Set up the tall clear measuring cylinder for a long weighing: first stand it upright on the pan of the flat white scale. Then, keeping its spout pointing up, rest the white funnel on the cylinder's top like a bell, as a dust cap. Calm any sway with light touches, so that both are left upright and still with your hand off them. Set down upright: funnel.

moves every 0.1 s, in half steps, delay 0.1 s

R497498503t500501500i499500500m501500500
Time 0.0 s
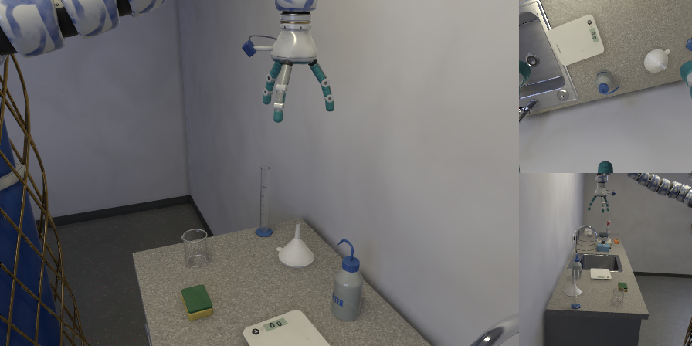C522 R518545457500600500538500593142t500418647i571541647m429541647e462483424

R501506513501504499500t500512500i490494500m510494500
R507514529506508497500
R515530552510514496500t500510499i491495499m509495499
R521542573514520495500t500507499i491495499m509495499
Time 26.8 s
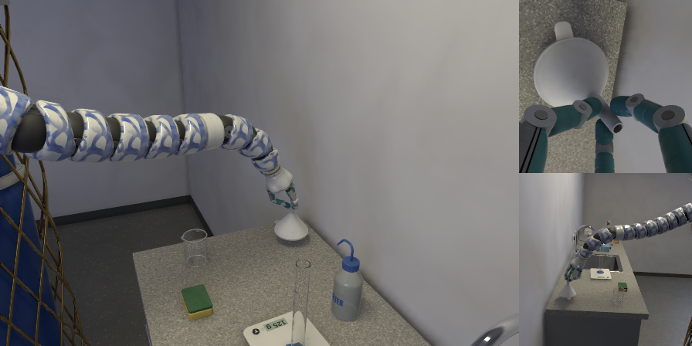C522 R528648544542587526590457497013t500487646i512507646m486507647e447571485

hold
hold
R493484490
R490466480500502500500
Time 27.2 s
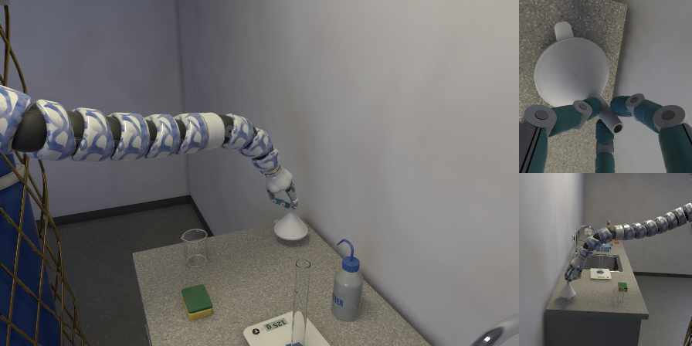C522 R528647544542587526590457497012t500487646i512507646m486507647e447571485

R483444464499506501500
R481428450499508501500
R480406440499510499500
R476400430497512500500
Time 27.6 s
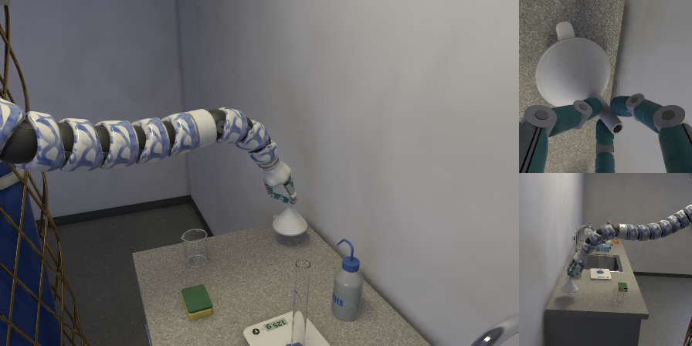C522 R526637538543587525590457495012t500488646i512507646m486507647e439573484

R475392420497514500500t499505498i490498496
R473388417499514501500
R474386412497514500500
R473390408497516503500
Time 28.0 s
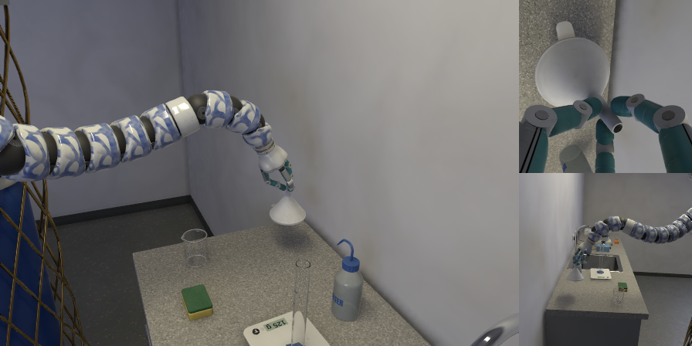C522 R522620525544587522590457489013t500488646i512507646m486507647e429570487

R475390407496514501500m515495492
R478394401496514501500
R478404398496514501500e483450508
R481410399496514501500
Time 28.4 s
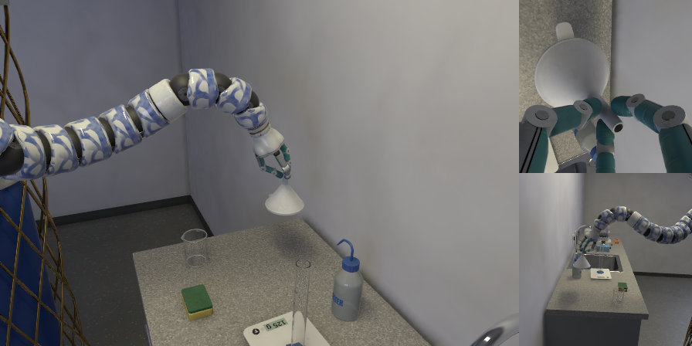C522 R519605512545587518589457483013t500488646i512508646m486508647e425564489

R484414396496514501500
R485416392496514501500
R487416385496514501500
R489420383496514501500
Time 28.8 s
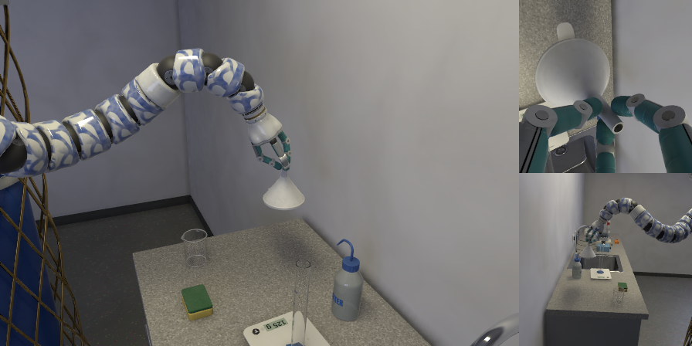C522 R517592495546588514588458477013t500488646i512508646m486508647e423557489

R492420378497514500500t499504498
R493426376497514500500
R496430371497514500500
R499440368496514501500
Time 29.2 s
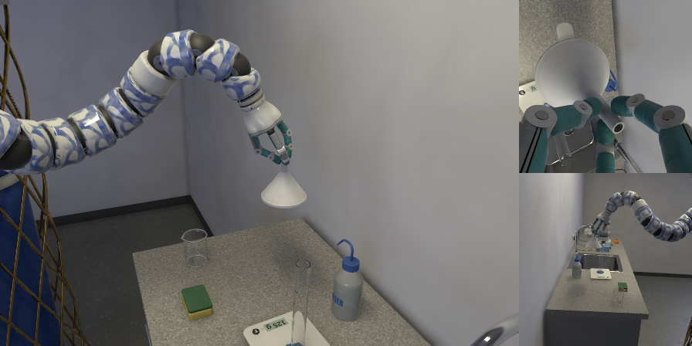C522 R516581475547588510586457471013t500488646i512508646m486508647e426551485

R505454366496514501500
R511470360496514501500e539476430
R515492362499514501500e538486422
R522508361499514501500e535502414
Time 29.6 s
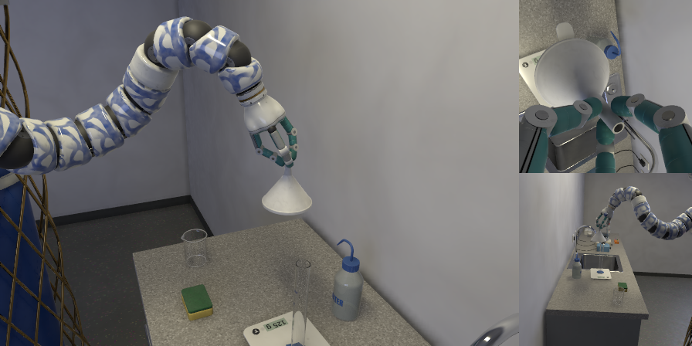C522 R517574454547588505584457466013t500488646i512508646m486508647e433547476

R526522365497514500500
R532534371497514500500
R527540387497512500500t499503499m515495492
R520546406
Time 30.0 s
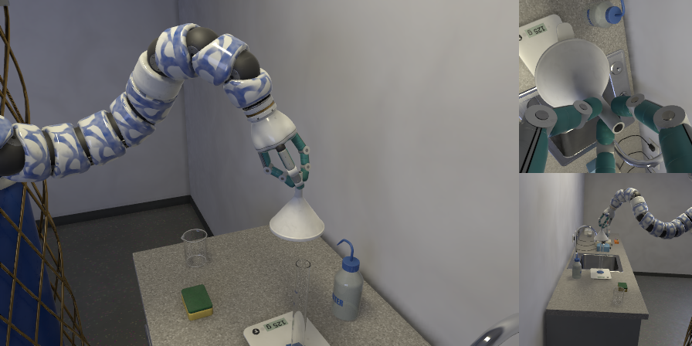C522 R521578432547588500581457460013t500488646i512508646m486508647e439549463

R513550437500506500500
R506548465t499504498
R502538485t499504498
Rt499504498
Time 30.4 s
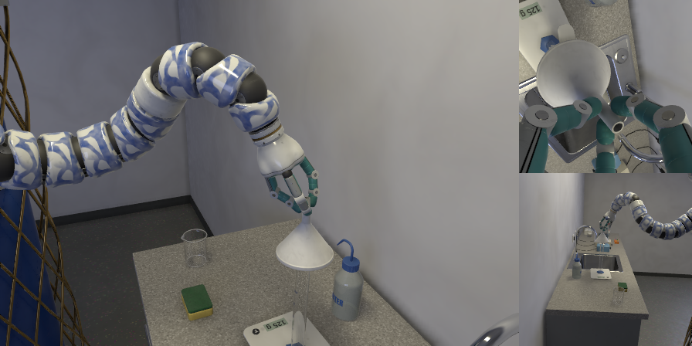C522 R523587422546589499580458457013t500487646i513507646m487508647e441555453

Rt499503498
Rt499503498
Rt499503498
Rt499503499
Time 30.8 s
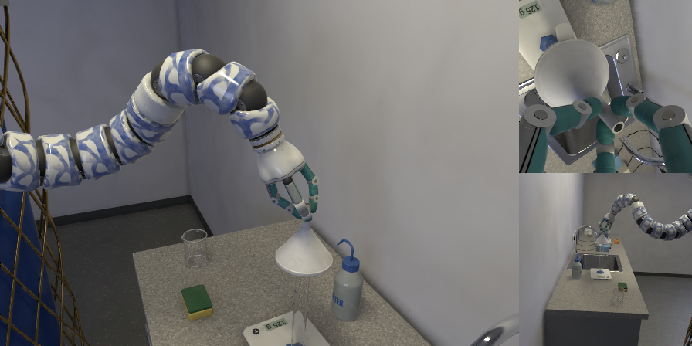C522 R524588421546589499580457457013t500487646i513507646m487508647e441556452

Rt499503499
R497510503t499504499i489498496
R497528503501500499500t499504498
R497550503t499504498i489498495
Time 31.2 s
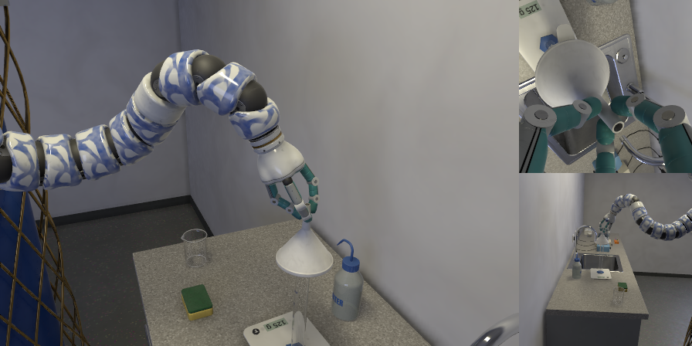C522 R524589421547589498580457457013t500487646i513507646m487508646e441556452

R496568501504500499500t499503498
R497572503t499503499
R497564503t499503499
R497548503t499503499
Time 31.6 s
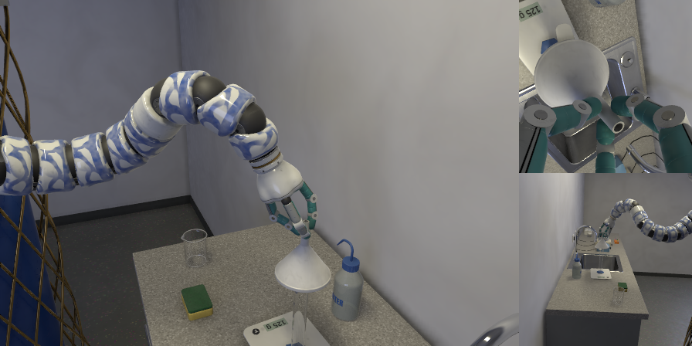C522 R523600421547588500580458457013t500487646i513507646m487508646e438564452

R499532501t499504498
R499522501t499504498
R499516501t499504498
R497510503t499503499
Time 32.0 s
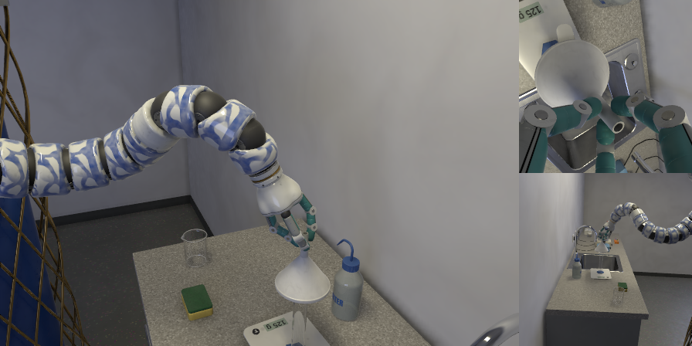C522 R524604421547588500580458457013t500487646i513507646m487508646e437567451

Rt499503499
Rt499503499
Rt499503498
Rt499503498
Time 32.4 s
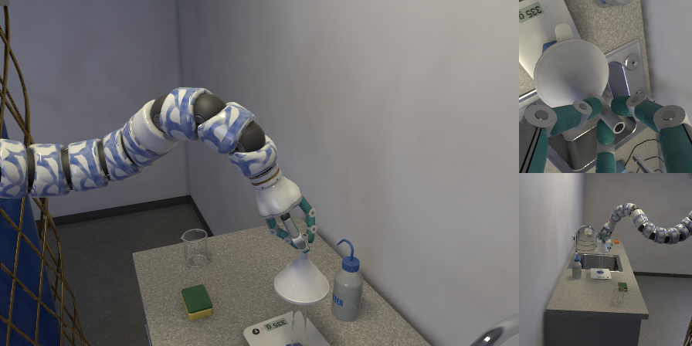C522 R523605422547588500579458456013t500487646i513508646m487508646e436567451

Rt499503499
R499500501t499503499
Rt500501500i495499498m507498497
Rt500500499i501500500m499500500
